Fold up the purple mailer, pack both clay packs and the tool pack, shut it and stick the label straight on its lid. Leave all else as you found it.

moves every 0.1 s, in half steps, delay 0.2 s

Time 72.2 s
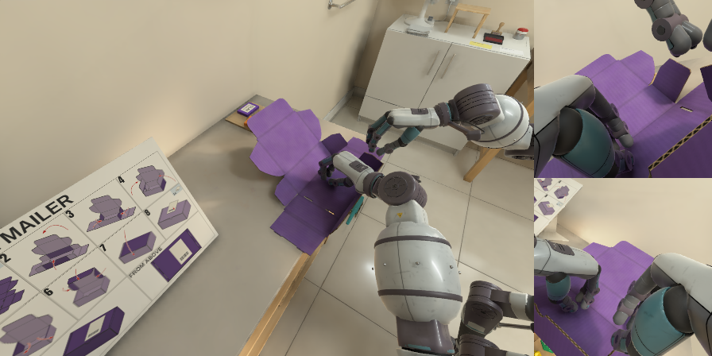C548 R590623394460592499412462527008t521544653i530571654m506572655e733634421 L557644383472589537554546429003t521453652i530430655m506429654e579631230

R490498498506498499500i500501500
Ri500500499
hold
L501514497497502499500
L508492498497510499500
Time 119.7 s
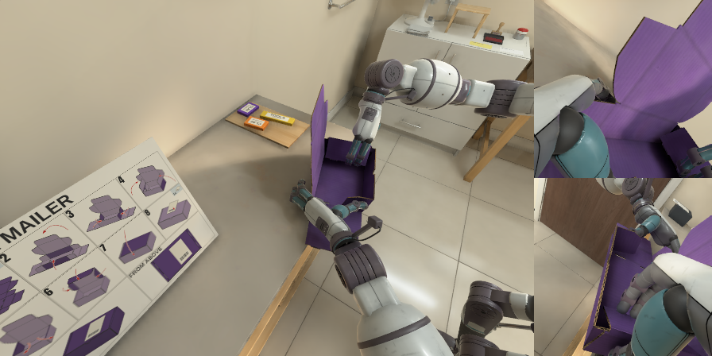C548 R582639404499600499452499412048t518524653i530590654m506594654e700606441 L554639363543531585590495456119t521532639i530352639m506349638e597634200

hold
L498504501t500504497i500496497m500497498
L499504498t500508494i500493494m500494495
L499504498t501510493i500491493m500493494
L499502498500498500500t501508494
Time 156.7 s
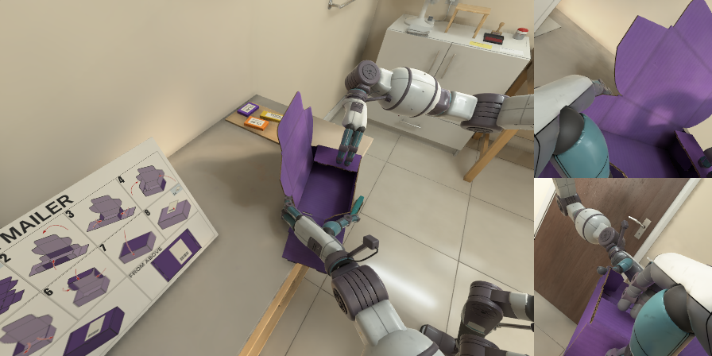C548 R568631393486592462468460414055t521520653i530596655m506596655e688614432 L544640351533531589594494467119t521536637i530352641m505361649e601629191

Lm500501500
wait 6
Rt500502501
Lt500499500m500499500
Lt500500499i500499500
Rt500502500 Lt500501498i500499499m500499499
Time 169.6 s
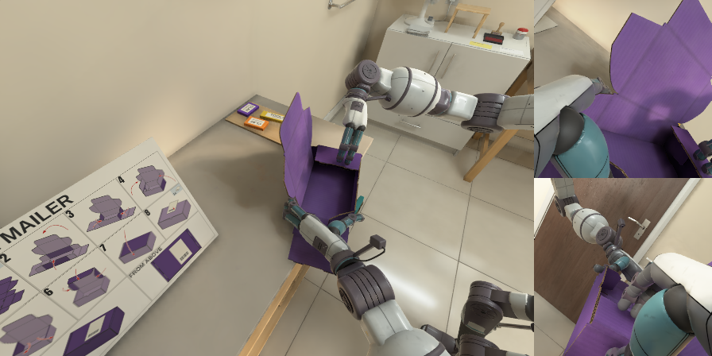C548 R569631394486591462468459415055t521521653i530596655m506596654e689614432 L547639352533531589594495466119t521535638i530349638m506350640e603631191

Rt501501500
hold
Rt501500500 L499498498
hold
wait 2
L500500500
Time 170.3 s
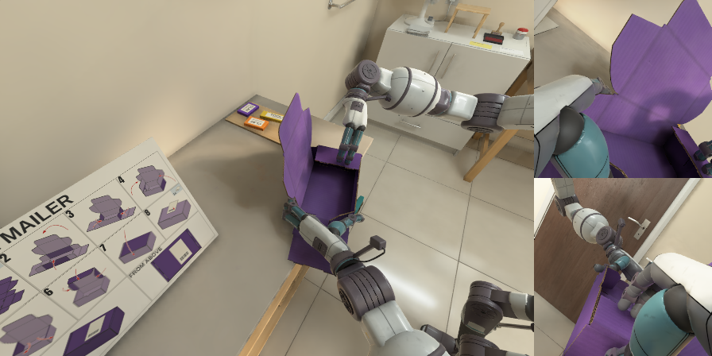C548 R569631394486591462468459415055t522520653i530596655m506596654e689614432 L547639351533531589594495466119t521535638i530349638m506350640e603630190

hold
L499500498
Rt499500500
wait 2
Lt499500500
hold
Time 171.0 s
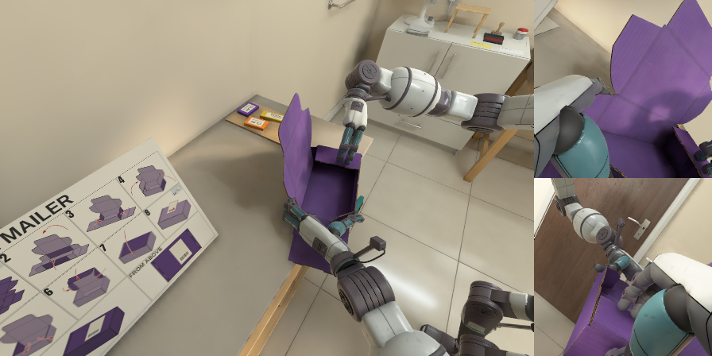C548 R569631394486591462468459415056t521520653i530596655m506596654e689614432 L547639351533531589594495467119t521535638i530349638m506350640e603630190

hold
hold
Rt500501500 Lt501499501
L501498502
hold
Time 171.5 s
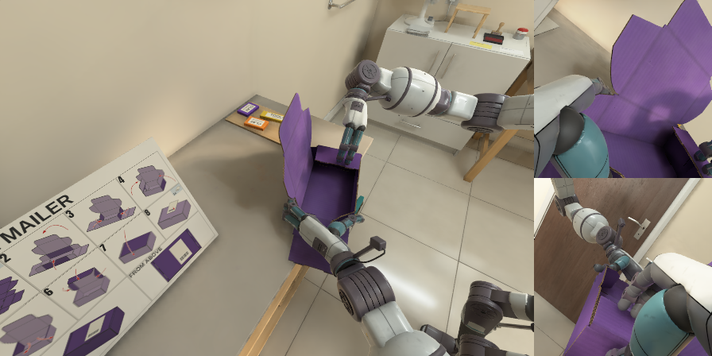C548 R569631394486591462468459415056t521520653i530596655m506596654e689614432 L547639351533531589594495467119t520535638i530349638m506350640e603630190

Rt501501500
Li500501501
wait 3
L501500502t500500499i500499499
L502500504m500499499
L502502505t500501498i500498498m500498498
Rt500502500 L502502505t500501498i500498498
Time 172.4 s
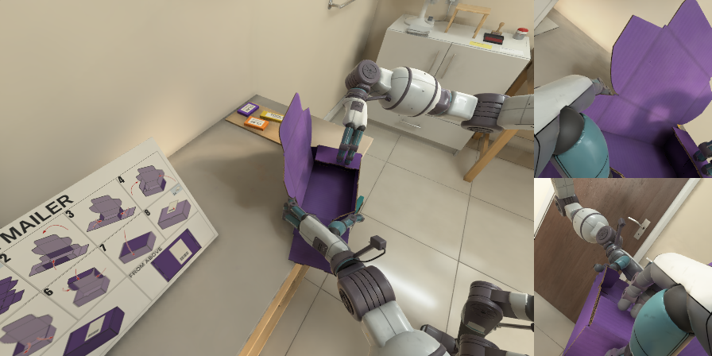C548 R569631394486591462468459415056t522519653i530596655m506596654e689614432 L547639351533531589594495467119t520535638i530349638m506350640e603631190

L502502504t501502499i500498499m500500501
L502500504t502502499i500498499m500503504
Lt502502499i500498499
Rt500503500 Lm500504504
L501502502m500505504
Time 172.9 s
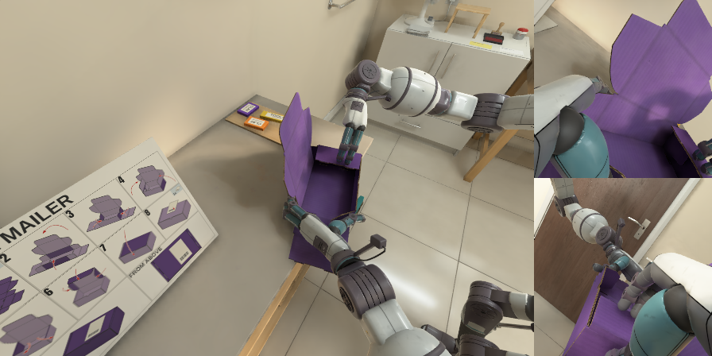C548 R569631395486591462468459415057t521519653i530596655m506596654e689614432 L547639352533531589594495466119t520538635i530346636m506349640e603631191

L502502504m500505504
Lm500505504
Rt500504500 Lm500505504
Lm500505503
L502502504t500497503i500503502m500501500
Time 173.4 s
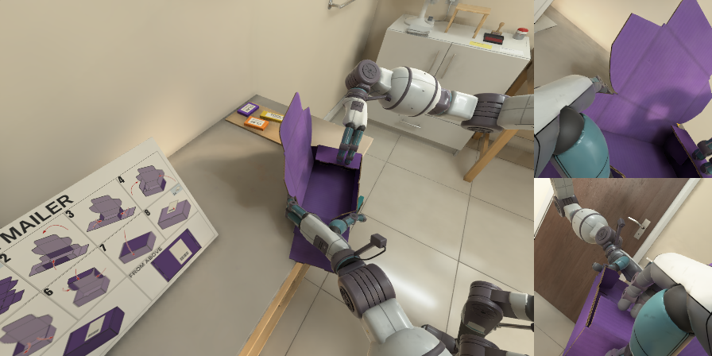C548 R569631395486591462468459415057t521519653i530596655m506596654e689614432 L548639352533530589594495467119t521539634i530345635m506356646e603632191

Rt500505499 Lt500496503
Lt500495504i500504503m500501500
L502502504t500497502m500503501
hold
Rm500500501 Lm500503501
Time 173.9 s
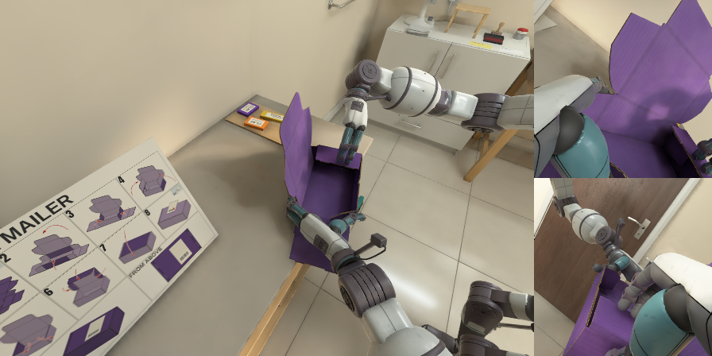C548 R569631395486591462468459414057t521519653i530596655m506597654e689614432 L548639352533531589594495467119t521537636i530347637m506358647e603632192

L502502504
Rt500505500 L502502505
hold
Rt500506500
L502504505
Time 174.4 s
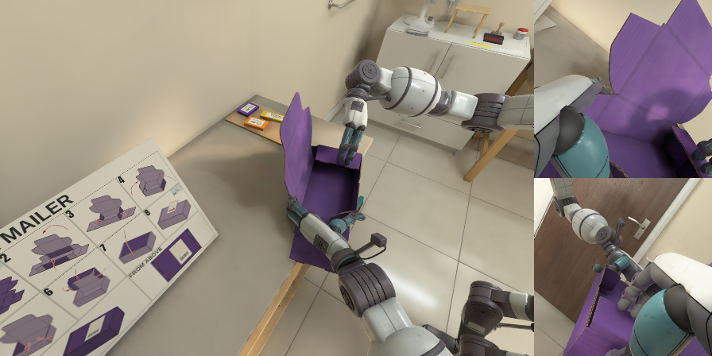C548 R569631395486591462468459415057t521519653i530596655m506597655e689614432 L548639353533531589594495467119t521536636i530348638m506359648e604632192

R499500498
Rt500507500
Rt501507499
Rt501508499 L502504505
hold
Rm500499499
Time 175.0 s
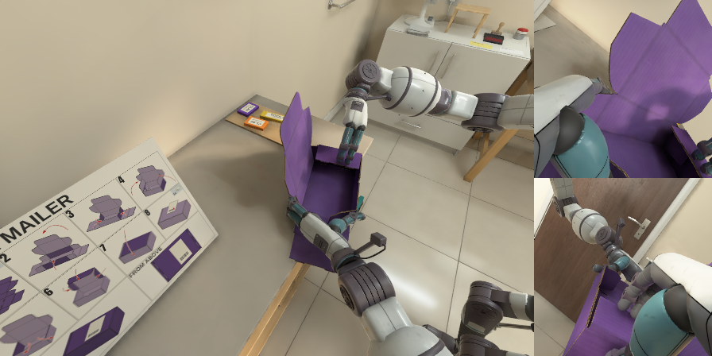C548 R569631395486591462468459414057t521519654i530596655m506597655e689614432 L548639353533531589594495467119t521537636i530348638m506359648e603632192

hold
Rt501508499
Li499500500m501503501
hold
Lt500499500i499500500m500501500
Rm500500501 L502502504t500500499i501500500m500499500
Lt500501499i501499499m500499499
Rt501508500 L503502501t500501499m500499499
L504504498498502501500t500501499i500498498m500498498
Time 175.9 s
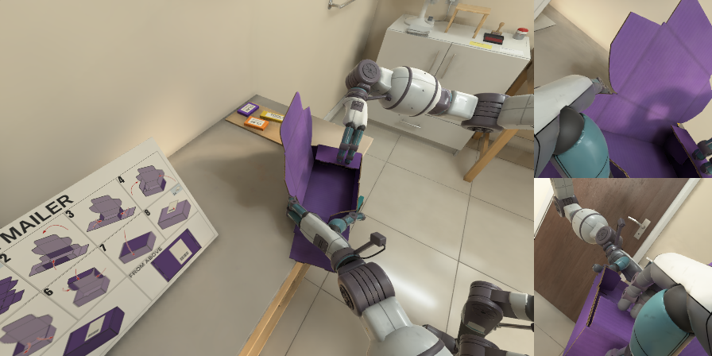C548 R569631395486591462468459414056t521519653i530596655m506596654e689614432 L548639353533531589594495466119t521537635i530348637m506358648e603632192

L504508498497502503500t500503497i500496496m500497497
L505508498497502503500t500506495i500494494m500492493
Rt500506499m501500499 L505510498497504503500t501507495i499494494m500489491
L505510498497504503500t501506496i499495496m500487489
L505508498499504503500t501503498i499497498m500490492
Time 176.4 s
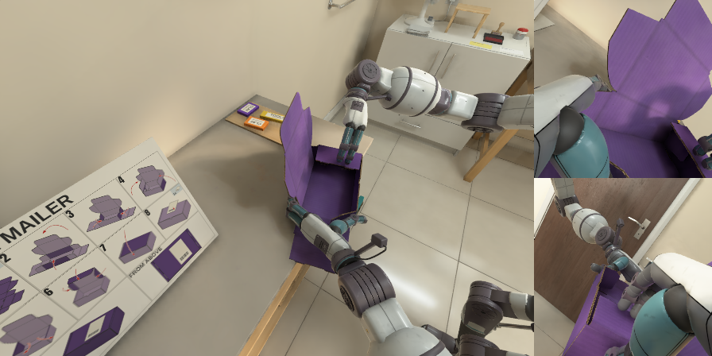C548 R569631395486591462468459415054t522522653i530596655m506596655e689614432 L548640352534532588594496465119t520541632i531343632m506354644e602631191

Rt499503500 Lt501500500m500495495
L500504500500502500500t500499500i498501501m500498498
Rt499502500m499499500 Li498502501
Rt499502500 Li498503502
Rt499501500 Li499503502
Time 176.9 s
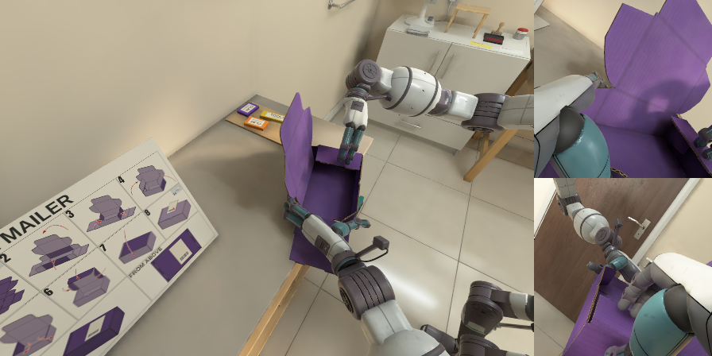C548 R569631395486591462468459415053t522523653i530596655m507597654e689614432 L549641352536535587593499462119t522545630i530337628m506340632e600628189

L503504501
L505504498i499503503
Rt499501499 L506504495t501498502i500502502m500502502
Rt499500499 L505504496t501494504i500501501m500505505
Lt500492509m500509508
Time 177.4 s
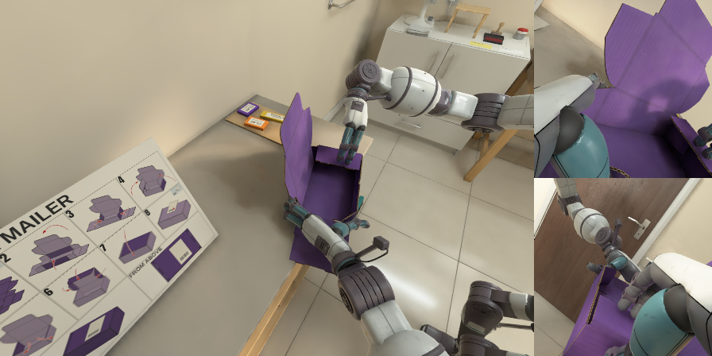C548 R569631395486591462468459415054t522522653i530596655m506596654e689614432 L550642351536535587593499462119t521544630i530340629m506340632e600628189

Lt500489509m500510509
Lt500489509m500511509
Lt500497503m500511508
Rt500501501 Lt500504496i500501501m500500499
Lt500503497i500504503m500499498
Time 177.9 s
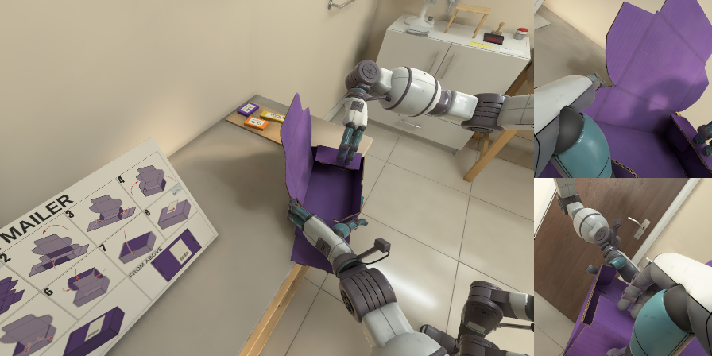C548 R569631394486591462468459415055t521520653i530596655m506596654e689614432 L550642351536535587593498462119t521533640i530340630m506351643e601627188

Lt500500498i500503502m500498497
Lt500497502i500503502m500501500
hold
hold
Lm500501501
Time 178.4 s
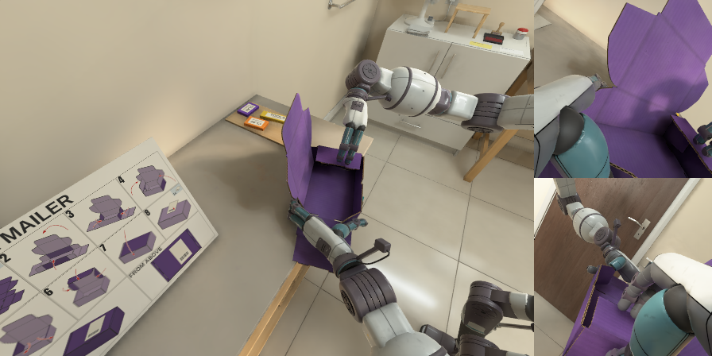C548 R569631395486591462468459415057t521519654i530596655m506596654e689614432 L550642351536534587593498462119t521534639i530343632m506353643e601628188

Rt500503499
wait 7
Rt501503500
hold
hold
hold
Rt500503500
hold
hold
Rt499503500
hold
hold
hold
R500504500 Lt500501500m500499499
R500508500 Lt500505496i500499499m500494495
R499510498 Lt500510492i500497498m500488490
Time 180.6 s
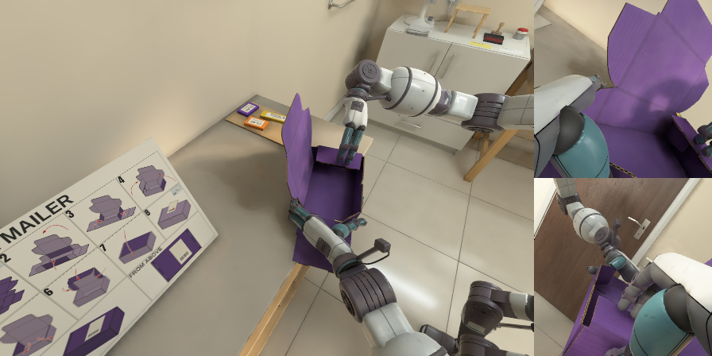C548 R569631395486591462468459415056t521520653i530596655m506596654e689614432 L550642351536534587593498462119t521533640i530344633m506354644e601628188

R499510498 Lm500489490
R499512498 L501500502t500506494i500498499m500492493
R499512498 L502498504i500499499
R499510498 L502496504
Rm501500501 L502496504
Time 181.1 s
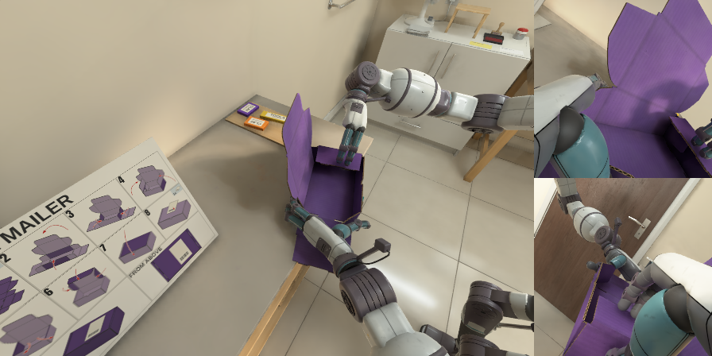C548 R569632395485591462468459415055t521521653i530596655m505596654e689615432 L550642351536534587593498462119t521543632i530341631m506341633e601628189

Rt501501500
Li500500501
hold
Rm500500501
hold
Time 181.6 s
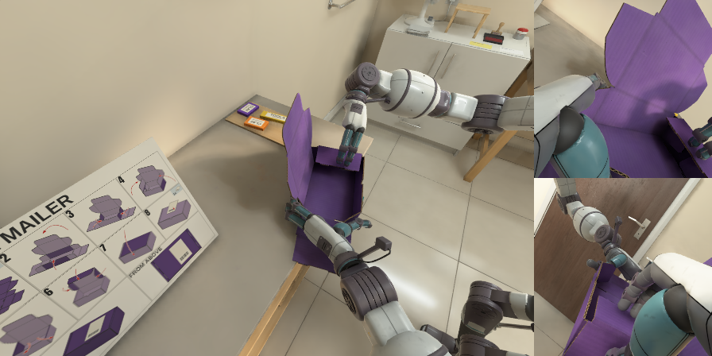C548 R569633395485591462468459415055t521521653i530596655m506596654e689615431 L551641351536534587593498462119t521544630i530340630m506340632e601628189

hold
Li500501501
R499508498t500500501
R499512498 L502500504
R499514498 Lt500497502i500502501m500503503
Rt501501500 Lt500494506m500506506
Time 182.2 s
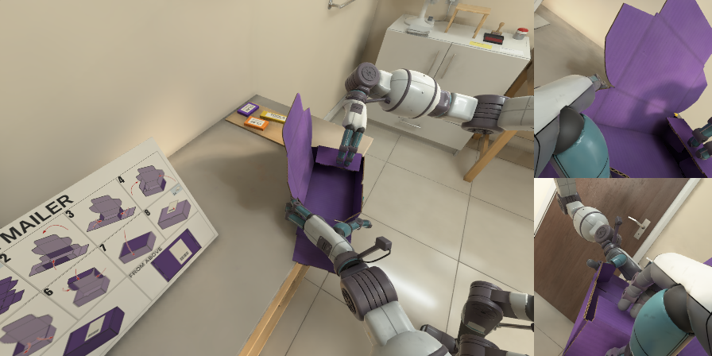C548 R569633395485591461468459415056t521520654i530596655m506597655e689615431 L551641351536534587593498462119t521544630i530340631m506340632e601628189

R499512498t501501499 L499502503t500491510m500509509
Rm499499501 Lt500489509m500510509
Lt501495505m500511509
Lt500504495m500511508
Lt500502497m500501499
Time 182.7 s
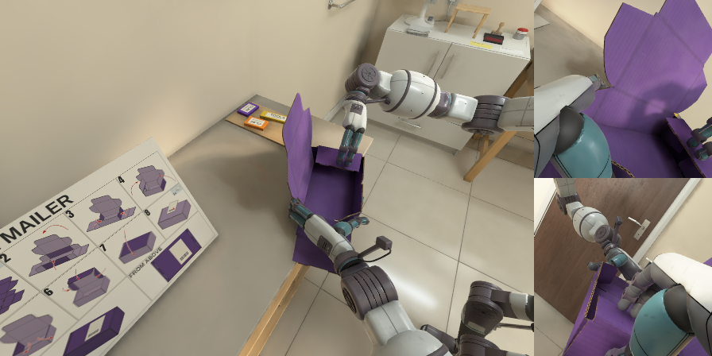C548 R569633395484591461468458415056t521520653i530596655m506597654e690616431 L551641352536534587593498463119t521535640i530341631m506351642e601629189

Lt500497500i500503502
Lt500492505i500504503m500500498
Rm500498500 Lt500494505i500503502
Lt500497503m500502501
hold
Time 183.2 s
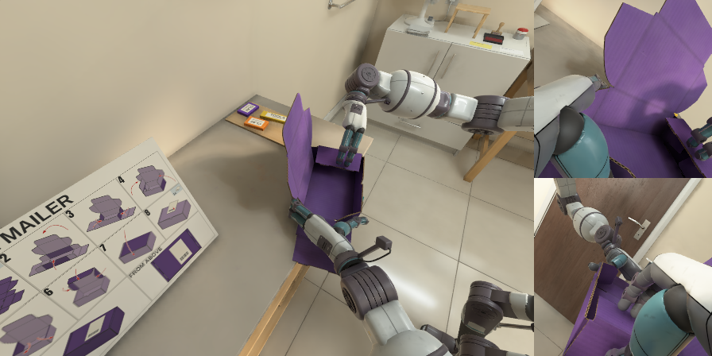C548 R569633395484591461469458415056t521520653i530596655m505597655e690616431 L551641352536534587593498463119t521533639i530342632m506352643e601629189

hold
hold
Rm500497501
Lt499500500
Lm501502501
Rm500497500
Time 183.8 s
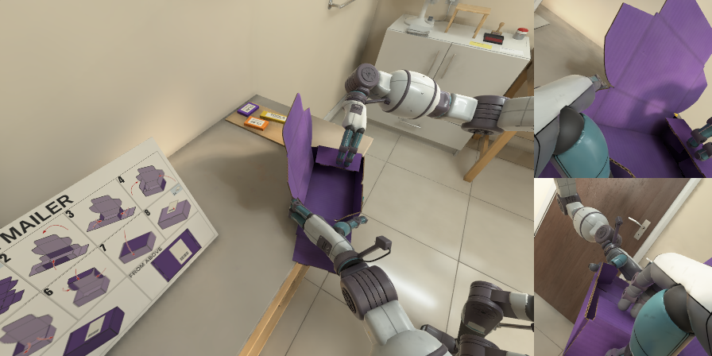C548 R569633395485591461468458415057t521520653i530596655m506597654e690616431 L551641352536534587593498463119t522532641i530343632m505353643e601629189

hold
hold
Lt500499500
hold
Rt500502500
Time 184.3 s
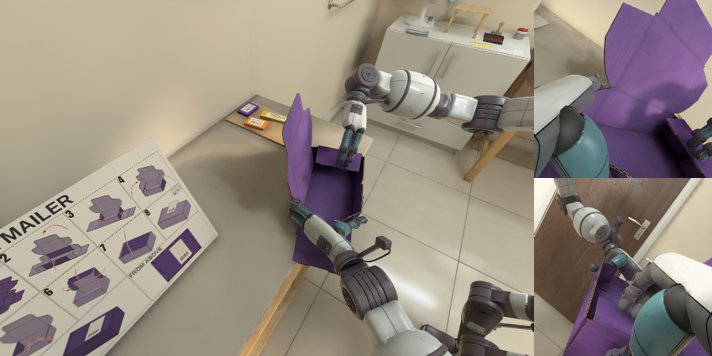C548 R569633395485591461468458415056t521519653i530596655m506597654e690616431 L551641352536534587593498463119t521532641i530343632m506353643e601629189

Lt501499501
hold
hold
hold
hold
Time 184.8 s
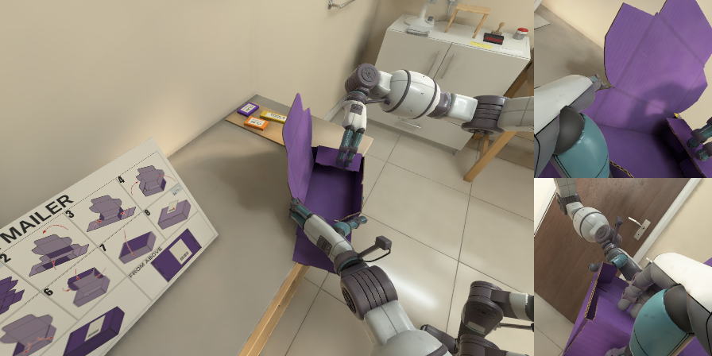C548 R569633395485591461468458415056t521520653i530596655m506597654e690616431 L551641352536534587593498463119t521532641i530343632m506353643e601629189

hold
Rm500496500
Lm500502500
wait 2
R500506500
R500502500
R500498500
R501494502t500503500 Lm500501501
R501492502
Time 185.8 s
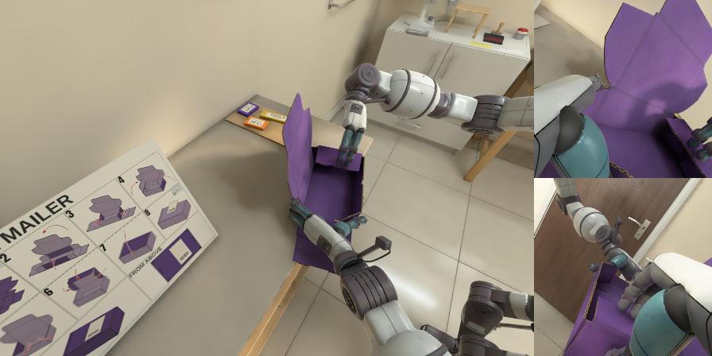C548 R569633395485591461468458415056t521519653i530596655m506596655e689616431 L551641352536534587593498463119t521532641i530343633m506353643e601629189

R499490503 Lt499499500
Rm500499500
R500496500m501500500
Rm500501500 Lt500499501
Rt500504500
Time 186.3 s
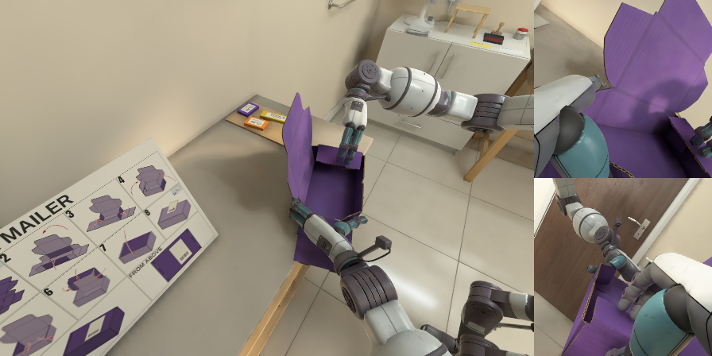C548 R569631395486591462468459415055t521519653i530596655m506593655e689615432 L551641352536534587593498462119t521532640i530344633m506354644e601629189

Rt500504499m500502500
hold
hold
Rm500501500 Lm500501501
hold
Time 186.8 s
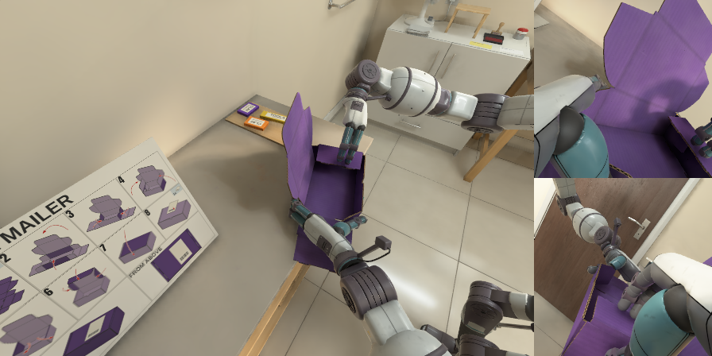C548 R569631395486591462468459415055t522520653i530596655m506596655e689615432 L551641352536534587593498462119t521532641i530344633m506354644e601629189

hold
Rt500502500 Lm500501500
Li500501501
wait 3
R499508498
R499514498
R499516498 Li500500501
R499514498 Li500499500m500499500
R499512498t499502501 Lt501501499i500499499m500499499
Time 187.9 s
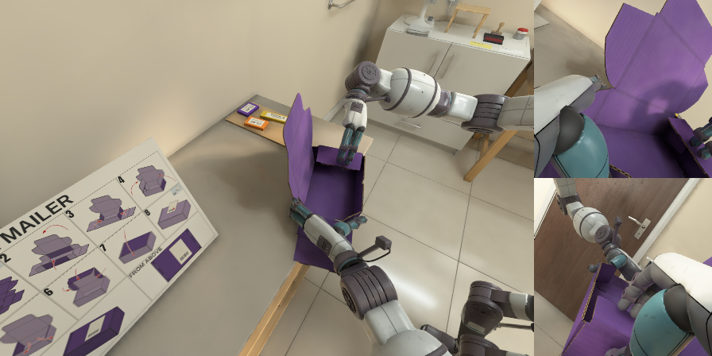C548 R569632395486591462468459415056t522520653i530596655m506596655e689615431 L551641352536534587593498462119t521532641i530344633m506354644e601629189

Lt501501498i500499498m500499499
Rm499499500 Lt501501497m500498498
Rt500502500 L498500496t501501497m500496497
L491500471498500501500t501507494i500499499m500491493
L485498443496498502500t501505496i500499499m500495496
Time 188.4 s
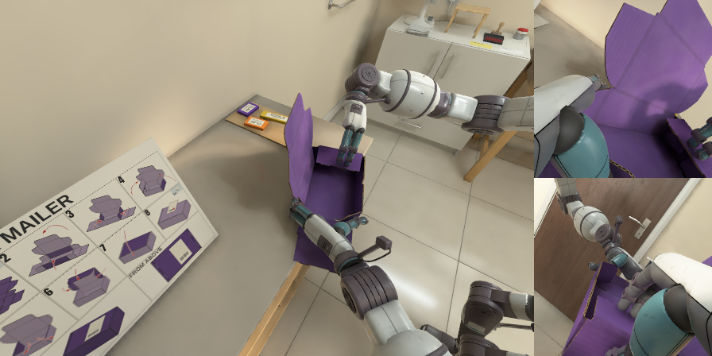C548 R569633395485591462468459415056t521520654i530596655m506597654e689616431 L551641352536534587593498462119t521534638i530342632m506353643e601629189

L479498430495498502500t500507495i500499499m500493493e484428437
L477498436495500502500t500500501i500500501m500501501e473418442
Rt500501499m500498500 L474498457496502502500t500498504i500504505e466426460
L472498478497504503500t500495506i500506506m500505504e460438481
Rt501501499m501497500 L469496486495504504500t500495506i500509508m500506505
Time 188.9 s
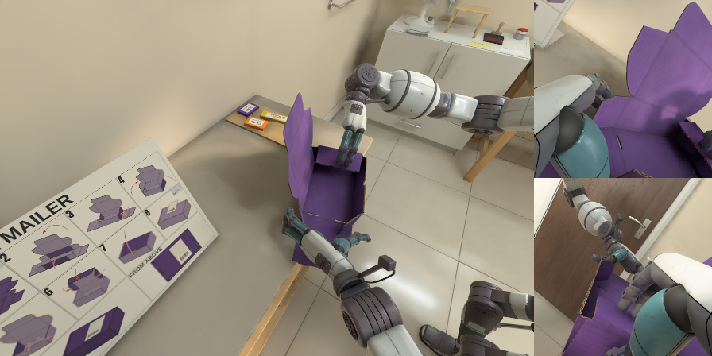C548 R569634395485591462468459415056t521520654i530596655m505597654e689616431 L547641338534538586593499463119t521541633i530341631m505344636e598615177

L469494486495504504500t500494505m500507506
L474496492497504503500t500492505i500507506m500508507
L479498498498502505500t500491505i500508507
R500506500m500497501 L484498503498502505500t500493504i500510508m500507505
L485498505498502505500t500495502i500511507m500508505
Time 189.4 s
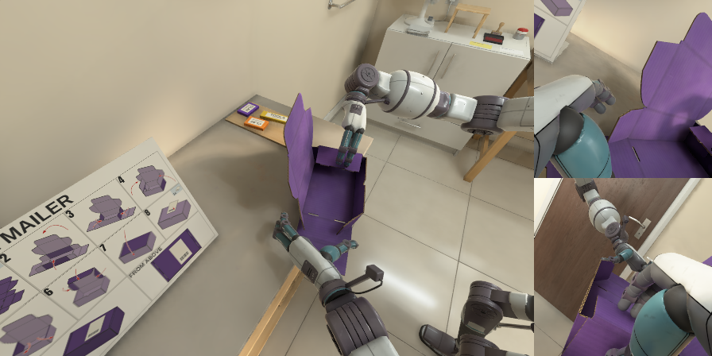C548 R569634395485591461468459415056t522520653i530596655m506597654e689616431 L539640333536542583592501460119t521532642i530351641m506354645e588600174

Rt500501501 L482498504500502504500t500497501i500512507m500510506
L484500503500502504500t500496502i500511506m500511505
L484498503499502507500t500494504i500511504m500511503
L485500505499502507500t500493505i500511503m500511502e488492508
Rm500498499 L489500514501500506500t500492504i500509501m500510500e491504513
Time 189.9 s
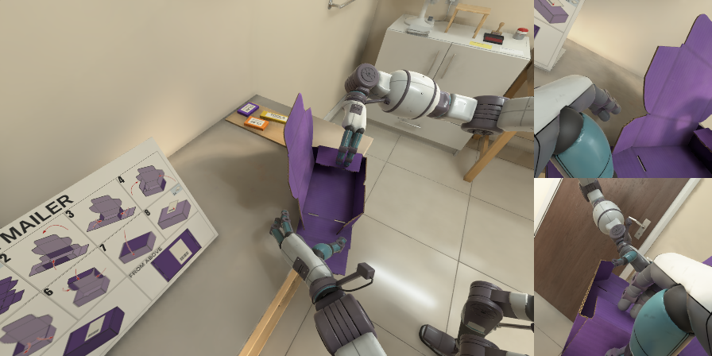C548 R569634395485591461468458415056t522520653i530596655m506596655e689616431 L536640334535544583591504459119t521523647i529365651m506365652e584597176

L494502525501498506500t500490503i500509500m500510500e507534519
L497504532500496509500t500489502i500509500m500511500e522564525
L498502534500494509500t500489501i500510500m500511500e533582529
Rt500500499 L500504539502490510500t500489501i500510500m500511500e546600538
Rm500497500 L503504545506488513500i501511500m500511500e560616549
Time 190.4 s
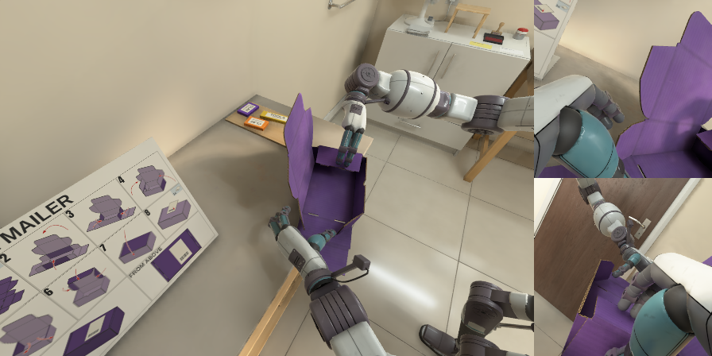C548 R569634395485591461468459415056t521520654i530596655m506596654e689616431 L533640339532547582590511459105t521510653i529384655m506384654e584603180

L509504553510484513500t500495499i501511500m500511500e578630565
L512508556513480514500t500493499i500511500m500510500e590630577
Rt500501500 L509514538509484511500t500491500i500504500m500505500e569588559
L507522515t500490500i500504500m500504500e536540525
Rm500498500 L503524501502498504500t500489500i500503500e517516508
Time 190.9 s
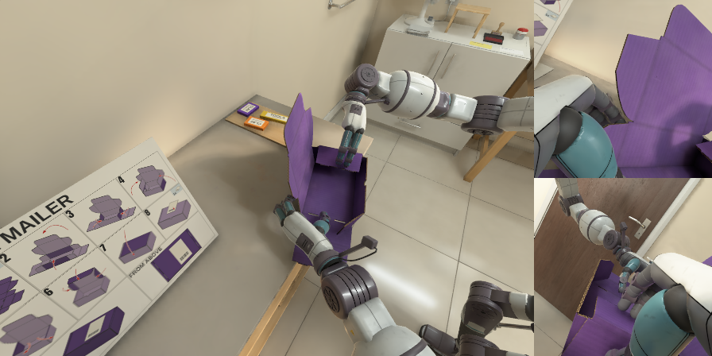C548 R569634395485591461468459415056t521519653i530596655m506596654e689616431 L533640351519545587592522469077t521497654i530400655m506400654e601632195

L502524499t500489500e510508502
Rt500502500 L503518501t498499500i500503500m500502500e505506502
Lt496495499i500505499m500503499e503504503
Lt495490498i500508498m500504499
Rm501499500 Lt495488498i500507498m500504499
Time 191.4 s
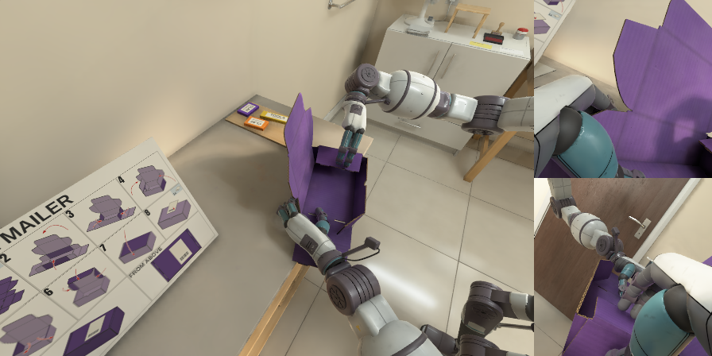C548 R569634395485591462468459415056t521519653i530596655m505595654e689616431 L534645353513542590593527474055t527481654i530406655m506406654e605637197

Lt494499500i500495501m500498501
Lt493505501i500492501m500496501
Rt500502501 L498502501t493507502m500497501
R500508500m500499500 L500498500t492512501i500495500m500496500
R500510500 L501492502t491515500i500495500m500494500
